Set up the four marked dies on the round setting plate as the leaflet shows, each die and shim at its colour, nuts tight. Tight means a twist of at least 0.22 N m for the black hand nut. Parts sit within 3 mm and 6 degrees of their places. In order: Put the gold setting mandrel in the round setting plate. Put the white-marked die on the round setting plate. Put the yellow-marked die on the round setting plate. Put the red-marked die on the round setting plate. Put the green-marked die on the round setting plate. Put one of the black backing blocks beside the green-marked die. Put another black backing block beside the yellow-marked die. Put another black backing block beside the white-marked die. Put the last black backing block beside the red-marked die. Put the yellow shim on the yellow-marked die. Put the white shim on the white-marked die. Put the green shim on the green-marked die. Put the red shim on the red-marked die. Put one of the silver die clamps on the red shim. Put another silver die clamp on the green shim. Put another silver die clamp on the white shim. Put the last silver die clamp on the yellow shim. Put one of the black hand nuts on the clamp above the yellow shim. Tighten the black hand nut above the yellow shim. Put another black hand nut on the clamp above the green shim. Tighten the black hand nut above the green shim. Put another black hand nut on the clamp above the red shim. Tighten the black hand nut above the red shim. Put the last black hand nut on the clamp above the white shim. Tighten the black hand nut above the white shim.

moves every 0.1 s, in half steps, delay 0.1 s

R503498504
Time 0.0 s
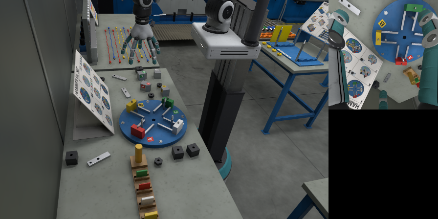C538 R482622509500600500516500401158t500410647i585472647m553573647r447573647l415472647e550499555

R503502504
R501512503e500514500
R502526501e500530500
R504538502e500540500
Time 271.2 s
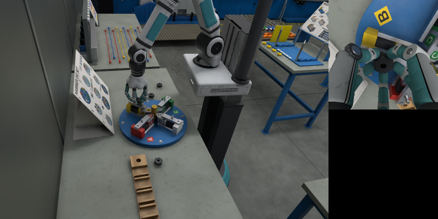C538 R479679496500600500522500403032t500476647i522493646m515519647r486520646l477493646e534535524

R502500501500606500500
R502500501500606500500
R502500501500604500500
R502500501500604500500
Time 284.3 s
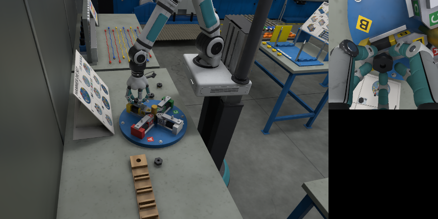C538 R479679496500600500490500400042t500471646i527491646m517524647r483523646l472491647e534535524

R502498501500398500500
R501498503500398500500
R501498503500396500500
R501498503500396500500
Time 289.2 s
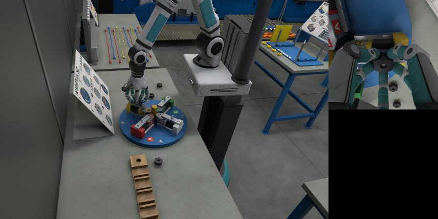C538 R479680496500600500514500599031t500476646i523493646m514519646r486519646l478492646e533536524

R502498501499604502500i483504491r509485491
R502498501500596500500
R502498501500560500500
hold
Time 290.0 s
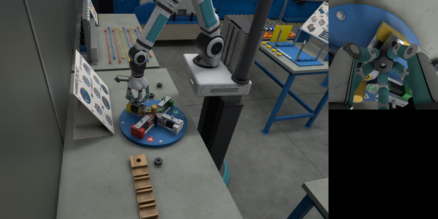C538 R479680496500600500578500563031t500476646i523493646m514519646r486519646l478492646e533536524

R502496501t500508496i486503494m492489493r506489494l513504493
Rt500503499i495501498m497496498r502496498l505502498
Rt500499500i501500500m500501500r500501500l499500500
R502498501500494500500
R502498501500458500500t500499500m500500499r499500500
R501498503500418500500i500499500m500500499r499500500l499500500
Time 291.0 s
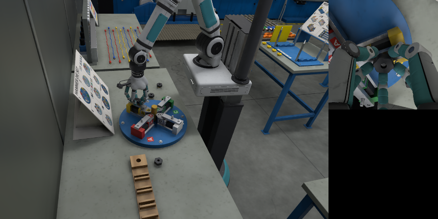C538 R479680496499600500510500599039t500472646i526492647m516522647r484522646l475491647e533536524

R502498501500396500500t500499500i501500500m501502500l498500500
R504498502500398500500i501499500r500501500
R503498504500398500500t500499501r499501500
R501498503500398500500l499500500
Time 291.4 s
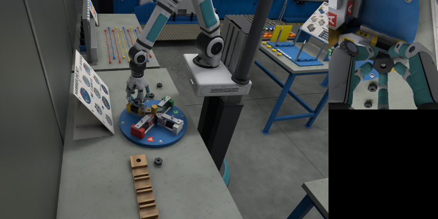C538 R479680496499600500437500578041t500471646i527491647m517523647r484523646l473491647e534535524

R501500503500398500500
R502500501500398500500
R502498501500398500500
R501498503500398500500
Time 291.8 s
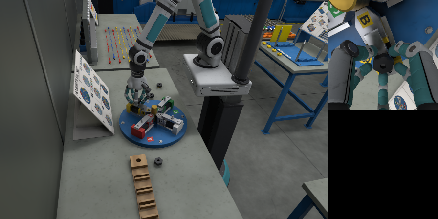C538 R479680496499600500401499512043t500471647i528491647m518524647r483523646l472491647e533536524

R503498504500396500500
R503498504500396500500
R502498501500398500500
R502498501500406500500
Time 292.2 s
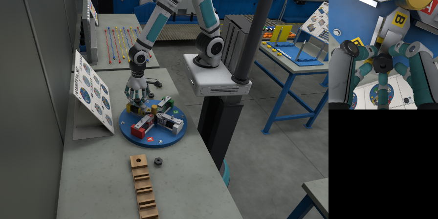C538 R479680496500600500421500439043t500471647i528491647m518524647r483524646l472491647e533536524

R501498503500440500500
R501498503
hold
R502498501500500500500
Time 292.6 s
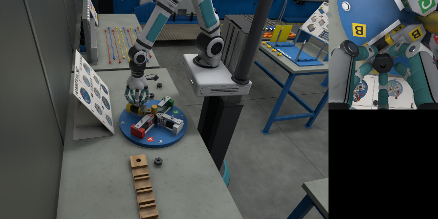C538 R479680496500600500447500415043t500471647i528491647m518524647r483524646l472491647e533536524

hold
Rt500502500i498501500m498498500r501499500l502501500
Rt500505500i495502500m497496500r503497500l505502500
Rt500505500i495502500m497496500
Rt500501500i495502500m497495500r503496500l505502500
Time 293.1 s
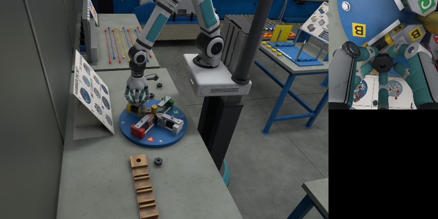C538 R479680496500600500447500415036t500474647i524492647m515521647r485522646l475492647e533536524

Rt500499500i494502500m497495500l500500499
Rt500503499i496501498m498497498r501498499l504501498
Rt500509497i490503495m494492495r505493496l511503495
Rt500512495i487505492m492490493r508490494l515505493
R501498503500508500500
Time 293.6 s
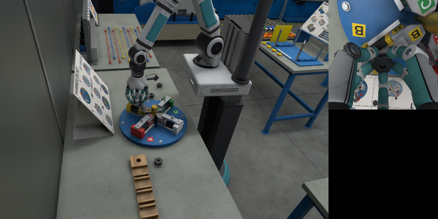C538 R479680496500600500447500415033t500475647i522493647m514519647r485520646l476493647e533536524

R501498503500542500500
R501498503500580500500i488504494r507490494l514503494
R501498503500598500500i487504493m491490493r507489493l515503493
R501498503500602500500t500511495i485505492m490488492r508487493l517503492
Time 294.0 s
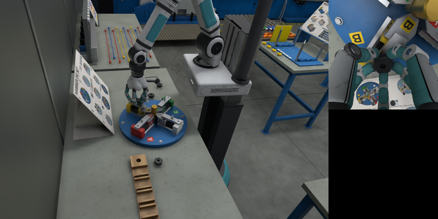C538 R479680496500600500413500451032t500476646i522493646m514518646r486520646l476493646e533536524

R501498503500602500500t500513494i483506491m489487491r509486492l518504491
R503498504499602502500m488486491r509485492l519504491
R503498504499604502500m488487491
R504498502500604500500
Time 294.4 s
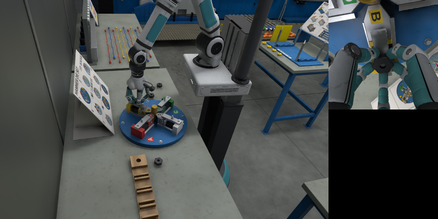C538 R479680496500600500403500526032t500476646i522493646m514518646r486520646l477493646e533536524

R504498502500602500500
R504498502500602500500
R504498502500602500500
R504498502500602500500
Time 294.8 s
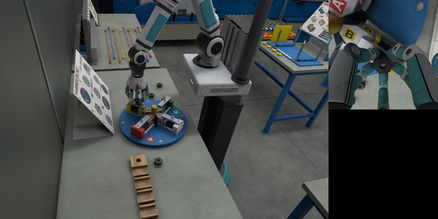C538 R479680496500600500448500586032t500476646i522493646m514518646r486520646l476494646e533536524

R504498502500602500500r509485491l519502491
R504498502500602500500
R504498502499604502500i483508490m485488491r507483491l520499491
R504498502499598502500i484511490m482490491r504482492l520497491
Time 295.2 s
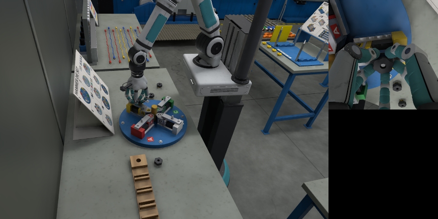C538 R479680496500600500522500598032t500476646i520488646m518516646r490522645l476498646e533536524

R502498501500562500500i485514491m480492491r502481492l521493491
Ri486517490r500481492l521490491
R501498503500492500500i486519490l521488491
Ri487520490m480491490r499480492
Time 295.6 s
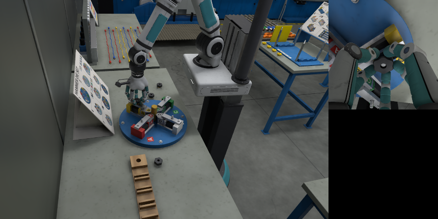C538 R479680496500600500542500591031t500476646i520487646m516517646r490521645l476499646e533536524

hold
Ri486520490r499481492
hold
Rt500508496i490509494m491493495r503490496l513497495
Rt500501499i498502499m498499499r500498499l503499499
Rt500499500i501500500m501500500r500501500l500499500
Rl499499500
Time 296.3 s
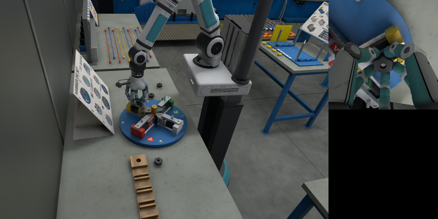C538 R479680496500600500541500591033t500475647i521487647m515519647r490522646l475499646e533536524

R502490501t500499500i501501500m500501500r499500500
R503470504i501501500l499498500
R505454516499490502500t500498500i502500500m501502500r498501500l498498500
R511456547500462500500i502500499m501502499
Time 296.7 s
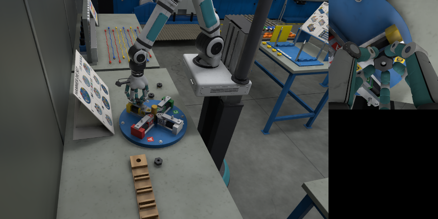C538 R479676497500600500541500591036t500474647i523487647m516520647r488523646l474497646e538533527

R516474575500438500500i503501500m501502500r497500500l499497500
R517502586500426500500t500499500i503503500r497500500l500496500
R518520589500422500500l500496500
R518526589501422498500i502502500r498500501
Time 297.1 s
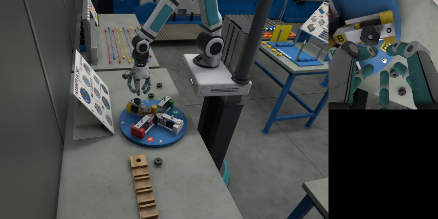C538 R482673512499600499495501600040t500472647i526489647m517522647r485523646l473494646e542531534

R519526587503422499500l500498500
R519526587502424501500i501501500
R520526586502424501500
R518526585502426501500
